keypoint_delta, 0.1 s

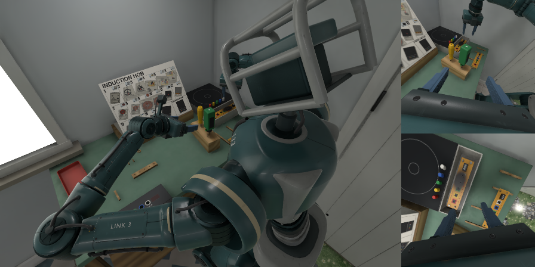R 144 558 926, 4 98 18, 95 1 -30, 58. L -74 464 581, 51 50 70, 81 0 -59, 86. Base. Camera 1488, -2 67 75, 100 3 0

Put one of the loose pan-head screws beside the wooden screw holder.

R524523544506501499495502474 L500500500 B500500500
